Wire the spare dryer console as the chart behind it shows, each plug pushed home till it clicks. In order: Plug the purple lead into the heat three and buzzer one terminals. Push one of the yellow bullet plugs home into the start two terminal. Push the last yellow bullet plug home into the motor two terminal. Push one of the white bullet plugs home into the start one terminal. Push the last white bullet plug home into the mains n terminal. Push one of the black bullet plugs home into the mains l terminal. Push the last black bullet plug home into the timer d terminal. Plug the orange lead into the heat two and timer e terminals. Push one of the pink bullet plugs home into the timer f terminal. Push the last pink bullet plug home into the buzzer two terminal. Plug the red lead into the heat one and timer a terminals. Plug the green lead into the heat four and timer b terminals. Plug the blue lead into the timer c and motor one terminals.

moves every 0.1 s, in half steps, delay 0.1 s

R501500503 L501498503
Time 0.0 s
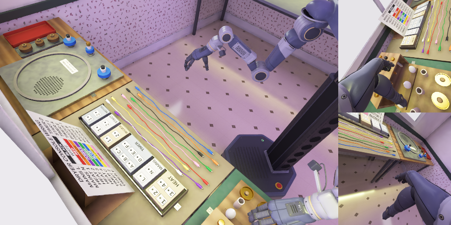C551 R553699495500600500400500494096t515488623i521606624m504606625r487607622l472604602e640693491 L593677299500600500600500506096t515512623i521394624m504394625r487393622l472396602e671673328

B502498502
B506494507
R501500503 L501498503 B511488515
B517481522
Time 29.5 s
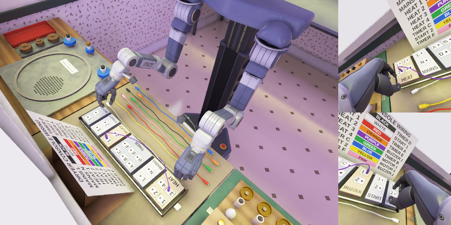C551 R443696421491599492419488443011t515528624i515566625m506543574r490540566l478539559e511693487 L528696342501600500559499581010t515471625i515435625m506457574r490460566l478461559e585691407

R502514555531496519500 L510518545476506473500
R502514555531498519500 L511520543476506473500
R502514555530498521500 L510524540477506471500
R502518555530496521500 L509528538477506471500
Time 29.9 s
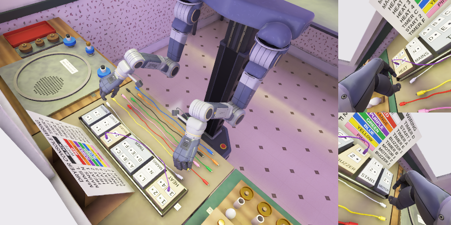C551 R442699434476596516422491438011t515528624i515566625m506543574r490540566l478539559e514696492 L531700351521596482562501578010t515471625i515435625m506457574r490460566l478461559e589695415

R503526551530496521500 L506534533476506473500
R502532548530496523500 L506538528476506475500
R503540540530496523500 L506542524474506474500
R502548533530496523500 L503544519474506474500
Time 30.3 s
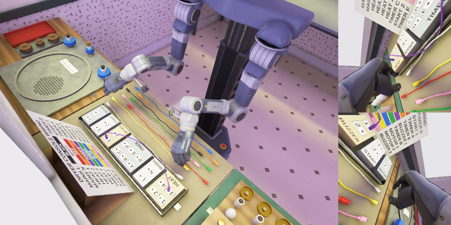C551 R442704446460585536425493434011t515528624i515566625m506543574r490540566l478539559e522699500 L533707357539585464566502575010t515471625i515435625m506457574r490460566l478461559e594698422

R504552523530496523500 L503544514476504475500
R505552515528496522500 L503542510476504475500
R503544508522496520500 L501534507478504478500
R501534507517496516500 L501526507483504484500
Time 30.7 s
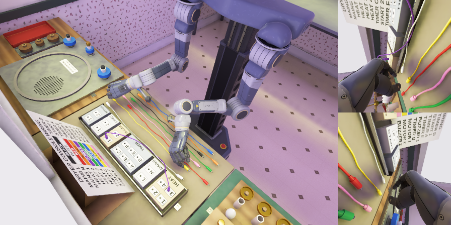C551 R442714452446566552428496431011t515528624i515566625m506543574r490540566l478539559e528700507 L534716360553566447569503572010t515471625i515435625m506457574r490460566l478461559e598699426

R502522505512498509500 L500516504490502492500
R503512503 L502510501
L502504501
L502500501500500500500
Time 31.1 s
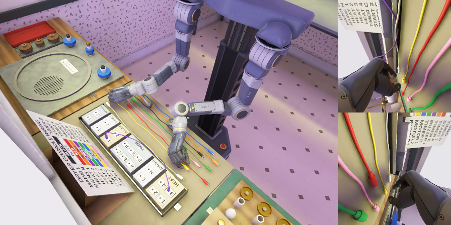C551 R442720453440557556430496429011t515528624i515566625m506543574r490540566l478539559e530700509 L534720360556557441571504571010t515471625i515435625m506457574r490460566l478461559e599699427

hold
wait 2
R499510502 L502510501
R499522502 L502520501500498500500
R502524501 L502522501
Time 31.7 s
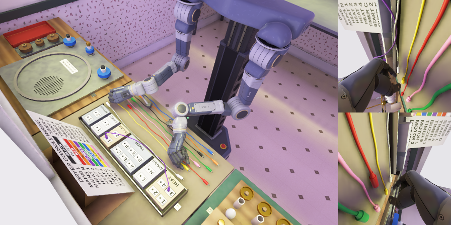C551 R442721453440557556430497429011t515528624i515566625m506543574r490540566l478539559e530700510 L534721360556557441571504571010t515471625i515435625m506457574r490460566l478461559e599699427

R502518501 L500518500
R502512501 L502514501
R502508501t500503500i500497500 L502508501t500495500i500504500
R502506501t500504500i500496500 L502508501t501494500
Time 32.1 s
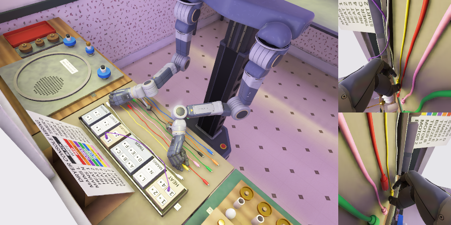C551 R442725453440557556430496429011t515528624i515566625m506543574r490540566l478539559e530700510 L534725360557557441570504571011t514471625i515435625m506457574r490460566l478461559e599699427

L503508499t502494500i501505500
R500504500t502504500i501495500 Lt503493500i501505500
R500506500t502504500 L503506499t504492500i501505500
R500504500t502504500i501495500 L503506499i501506500
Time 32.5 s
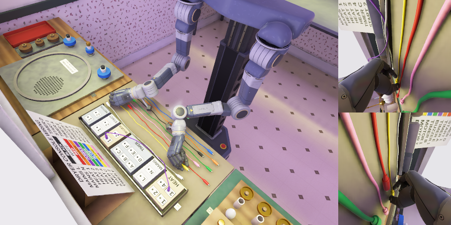C551 R442726453440557556430496429007t513531624i515563626m506543574r490540566l478539559e530700510 L534725360557557441570504571006t511469625i515439626m506457574r490460566l478461559e599699427

R501502503t502505500i501494500 L503504499t504491499i501507500
R502498501t502505500i501493500 L503498499t503491499i501508499
R504490501t501505500i501492499 L502492501t503492498i501506498
R504480500t501501500i501495499 L501482503t504486496i502512496m500500499r500500499l501500499
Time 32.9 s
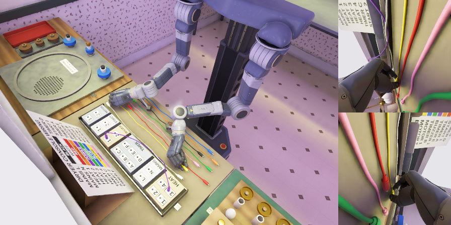C551 R442725453440557556430496429001t514535624i515560627m506543574r490540566l478539559e530700510 L533725360557557441570504571000t512464626i516442627m506457574r490460566l478461559e599699427

R505472498t501506498i501493498m500500499r500500499 L498472506t503484495i502514495m500500497r500500497l501500497
R505480498t501509497i501492497m500500497r500500497l501500497 L498480506t502488497i501511497
Rt501508497i501494497 Lm500500497r500500497
Rt500508498i501492498m500500497r500500497 L502498501i502511497m500500497r500500497l500500498
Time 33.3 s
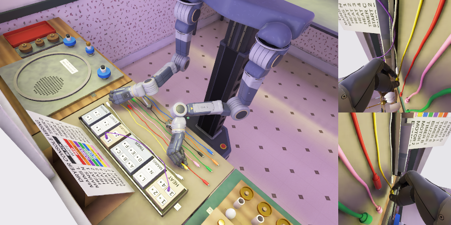C551 R442721452440557556430497429000t515535625i516557626m506543573r490540565l479539559e530700509 L533721361557557441570504571000t513463625i516442627m506457572r490460564l479461557e598699426

Rm500500497r500500497l500501498 Lm500500497l500500498
R501496503498502499500t500508498i501491498m500500497l500501498 L502498501m500500497r500499498
R500490500493502495500t501509497i502490497m500500497r500500497l500501498 L497488503504498506500t503488496i502512496m500500497r500499498l500499498
R498482499489502489500m500500497l500501498 L489472506512498513500
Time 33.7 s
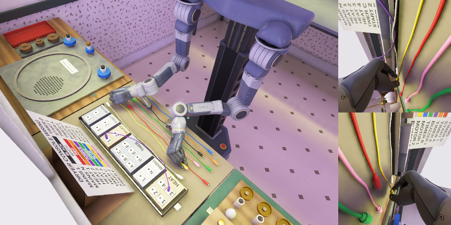C551 R442721452441558556429497429000t514536625i516557626m506543570r491540561l479540555e530700509 L533721361557557441570503571000t513463626i516442627m506457568r490460561l479460555e598699426

R496470499481504482500m500500497r499501498l500501498 L476450512519498518500m500499498r500499498
R493458495477504476500 L465434518523496522500
R491452494474504474500i501491497m500501498r500501499l500501499 L457428522524494527500
R491450494474506474500 L449430525524496527500m500500499r499499499l500499499
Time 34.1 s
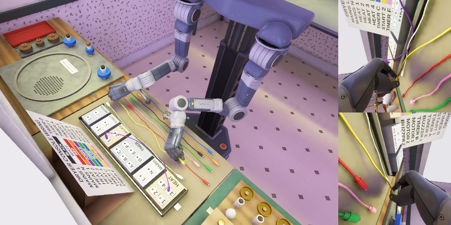C551 R442715451451572549427497432000t515536624i516557626m506543566r490541559l479541553e527700506 L527712363550572451568503573000t514463625i516443627m506456566r490459559l479460553e593698423

R490452492474506474500r500501499 L443438529524496527500e441474464
R489452489473506476500 L437448533524494527500
R488454487473506476500 L433460533524494527500
R485458483473504476500 L428470536523496529500
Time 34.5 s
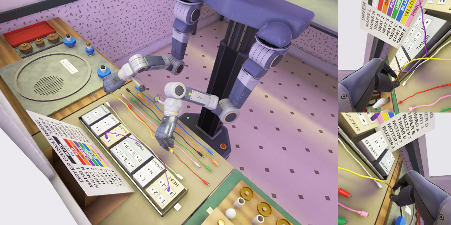C551 R440705449468588534424497435000t515536624i516557626m506544565r490542558l478541553e520698499 L514699370534588467564503576000t514463625i516443627m506456565r490458558l478459552e580692416

R482460480473504476500 L427478537523496529500
R483464478471506475500 L427484537523496529500
R482468475470506477500 L427488537523496529500
R478472474472506478500 L427488537522496530500
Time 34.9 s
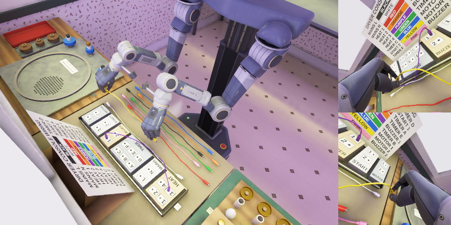C551 R437697443487598515421499439000t515536624i516557626m506544565r490542558l478541553e510694491 L496694379515598485561503579000t514463625i516443627m506456565r490458558l478459552e570687415

R477476471472506478500 L427486537522494530500
R478480470470506479500 L427488537520494530500
R478482470470506479500 L427488537520496530500
R478484470470506479500 L427488537520496530500t502486496
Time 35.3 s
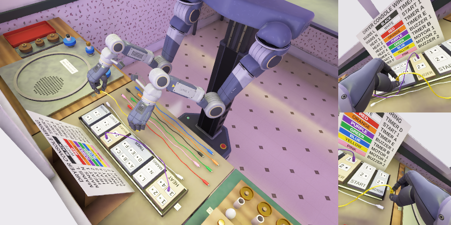C551 R432692436504600492418499443000t515536624i516557626m506544565r490542558l478541553e503690485 L478692388493600502557502582000t514463625i516443627m506456565r490458558l478459552e563684417

R477492467470508479500 L427488537520496532500t503485495i502514495m500499499r500499499l500500499
R477500467471508480500 L429490538520494532500t503483495i502516495
R481514473471506482500 L429490538520494532500t503482494i502517494m500500498r500499498
R485530479468506483500 L429494538520496532500t503480493i503519493m500500499
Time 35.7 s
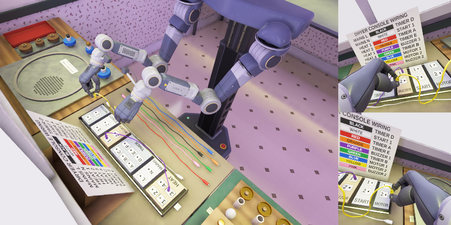C551 R427690427519593470415501447000t515536624i516557626m506544565r490542558l478541553e498686481 L460689397470594517554502584000t513463625i516443627m506455564r490457557l478458552e558681420

R491540490472506484500t501510497m500500499 L431508537515496527500t504479493i504520492m500500499
R499544497479504487500t501509497 L438526531513496522500
R502544501488502493500 L460550520507498514500
R503538499 L484564509
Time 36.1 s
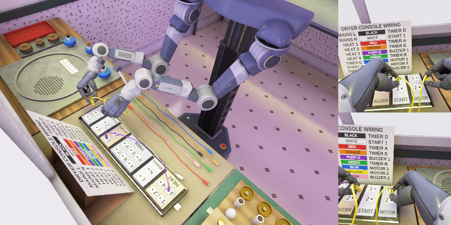C551 R424698424529582451413501450000t515536624i516557626m506545565r490542558l478541553e500688483 L443691406452583527551501586000t512462625i520444627m507455563r490457556l478458551e555679423

R503530499 L499562502t508481493i498519492
R504522500 L504548500t507487496i497513495
R504514501 L504532500t506492497i499508497
R504508500 L503520499t508489496i502510496
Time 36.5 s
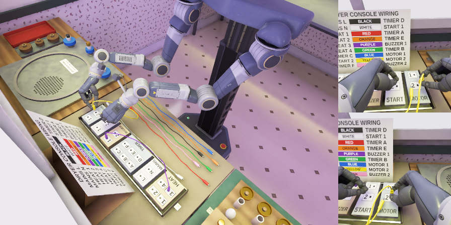C551 R424706424530581449413500451000t515536624i516557626m506545564r490542558l478541553e502689484 L441704407450582528551501586000t508454623i517451624m507455563r490457556l478458551e557681425

R503502499 Lt508488496i502512495
Lt508488496
R502498501
Lt508492498i501507497m500500499r500499499l500499499
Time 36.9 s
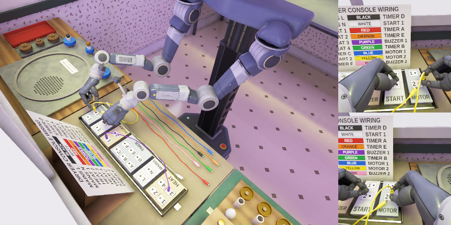C551 R424707424530581449413500450000t515536624i516557626m506545564r490542558l478541553e503689485 L441707407450582528551502586000t508453622i518452624m507455563r490457556l478458551e557681425

Lt506500500i499499500
Lt506501500i500498500m500500501r500501501l501500501
Li500499500m500501503r500502503l501501503
Lm500501504l501502503
Lt505499500m500501504r500501503l501501503
